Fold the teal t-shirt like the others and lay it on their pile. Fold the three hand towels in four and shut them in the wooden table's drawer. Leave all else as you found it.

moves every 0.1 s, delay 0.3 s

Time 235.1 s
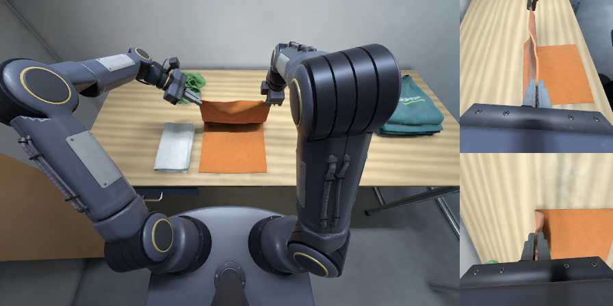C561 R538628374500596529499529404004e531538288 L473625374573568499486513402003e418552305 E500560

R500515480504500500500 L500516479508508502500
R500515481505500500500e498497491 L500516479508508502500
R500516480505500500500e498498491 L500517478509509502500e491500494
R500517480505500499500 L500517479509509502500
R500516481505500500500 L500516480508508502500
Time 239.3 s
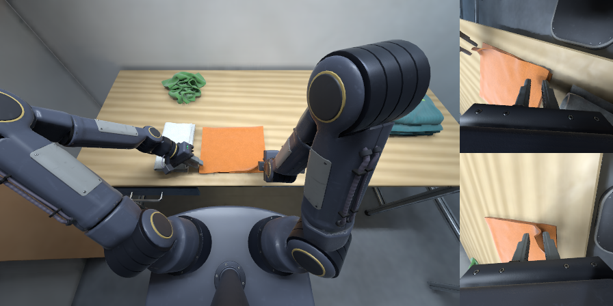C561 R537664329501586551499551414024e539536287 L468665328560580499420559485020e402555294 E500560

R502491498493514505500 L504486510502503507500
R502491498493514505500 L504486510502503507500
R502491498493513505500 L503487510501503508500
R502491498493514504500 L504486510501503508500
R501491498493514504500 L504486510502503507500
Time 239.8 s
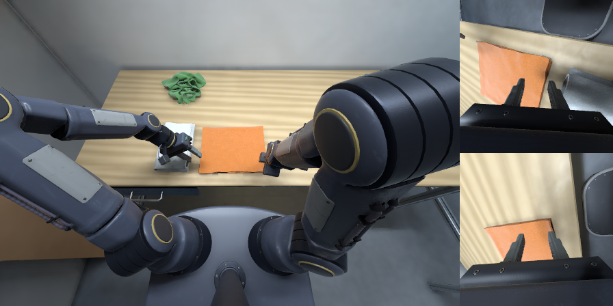C561 R537657327502593538480537409043e532532271 L466657332551586499414550491043e410546289 E500560

R501491498493513505500e482505495 L504487510502503507500
R502491498493513505500e486504498 L503487509502503507500
R502493499494511503500 L503489508501502506500
R501495499496507502500 L502492505501501504500
R501497499498504501500
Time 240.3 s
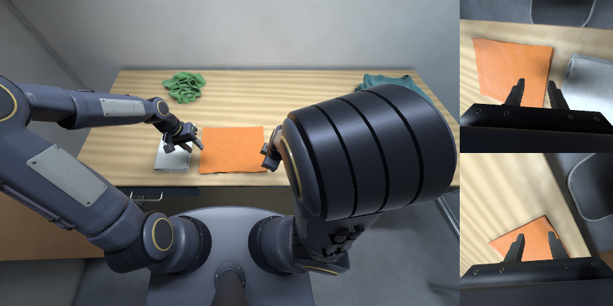C561 R538652326502597525455523414043e523533266 L467650338539592499408538498043e417542289 E500560

L501499499500500501500
R500500498
L501499499
B501499500
B508496500
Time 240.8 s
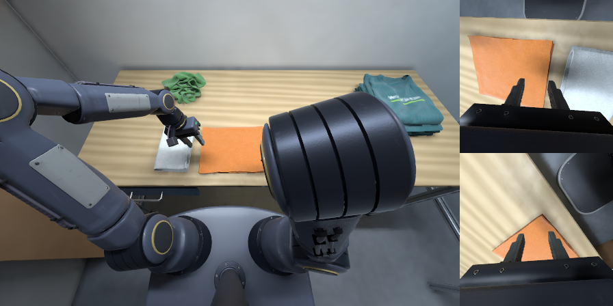C561 R538650326500599517441514420043e520535265 L468646341531595500405531501043e420541288 E500560

B518490500
B524486499
B521488499
hold
L498498496
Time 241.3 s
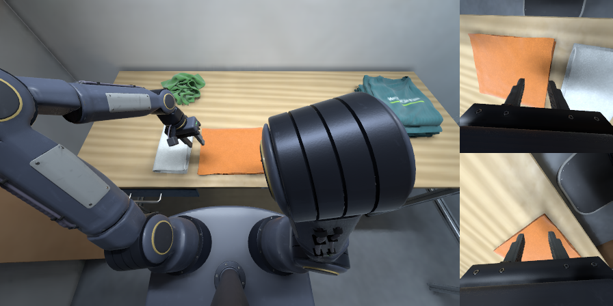C561 R539650326501598517442514420043e520535266 L469646341531595500405531501043e420541290 E500560

hold
hold
hold
hold
hold
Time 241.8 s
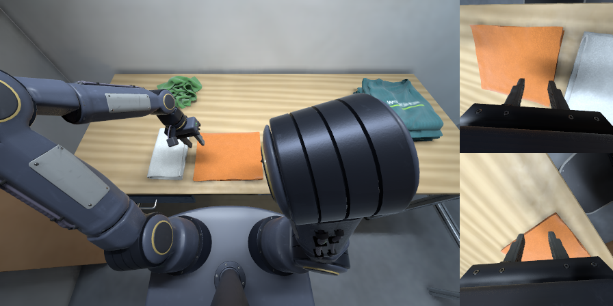C561 R538650325501599517442514420043e520534265 L469646341531595500405531501043e420541288 E500560

R500500498499503501500 L506500504500500502500
R499501497498507501500 L513501510500500504500
R498503496497511502500 L521501517500500506500
R497503495496514503500 L526501521500500508500
R497503494495515504500 L529502524500500509500
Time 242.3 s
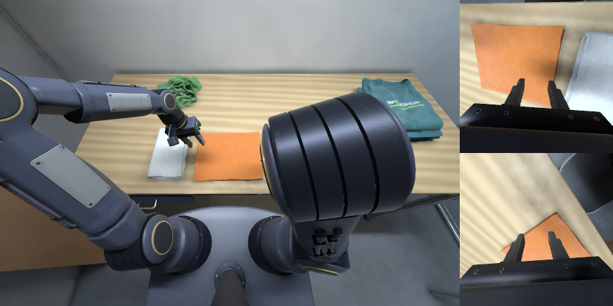C561 R538650325500599516440513421043e520535266 L469646342530595500405530501043e421541290 E500560

R497503494495516504500 L530502525501500509500
R497503494495515504500 L529502525501500509500
R497503494494515503500e489507508 L529501524501500509500
R497504494494516503500e488508509 L530502523500500508500
R496504495495516504500e491506509 L530504521500500508500
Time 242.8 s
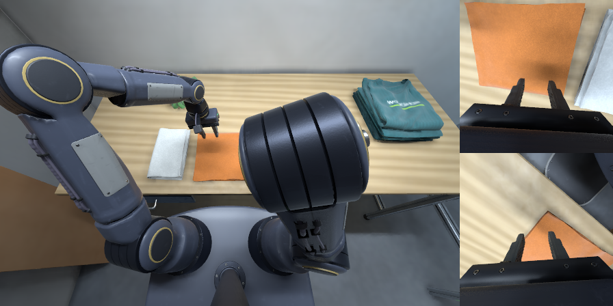C561 R536652323498600509422504438043e515537268 L483648353516599499401516501043e434545303 E500560

R496505495496515503500 L532507518501500507500
R497506496497513502500 L535509514501500506500
R496508496498512502500 L535511510501500505500
R496509496499512502500 L537513507501500504500
R496509496499512502500 L537513505500500504500
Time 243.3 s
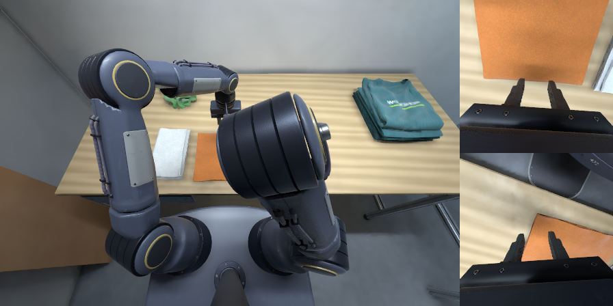C561 R534654320494600501407494463043e510541272 L499650365501600500400501501043e454553314 E500560

R496508496499512502500 L537514505500500504500
R496509497499513502500 L538515505501500504500
R496509497499512502500 L536515504501500503500
R497507497500509501500e495505506 L528511503500500502500
R498504497500506501500e495504503 L519507503500500502500
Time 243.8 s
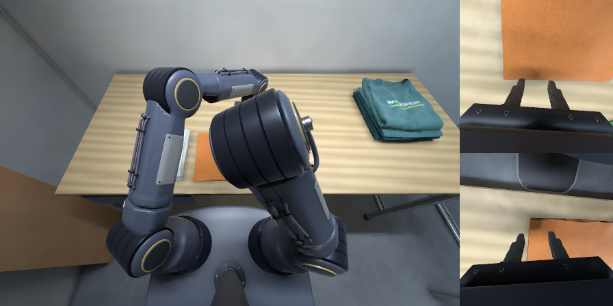C561 R532659319490600499402490485043e508543276 L519657370492600500400492501043e473565320 E500560

R498502498500503501500e498502502 L510503501
Re500501502
hold
hold
hold
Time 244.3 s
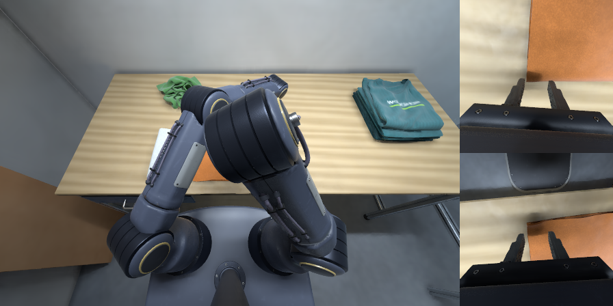C561 R531663318488599500401488500043e506545278 L532662371487599500401487501043e486576321 E500560

hold
L499499500
R500499499
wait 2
R500504500500501500500 L499504499
R500509500 L500509499
R500514500500502499500 L500515499
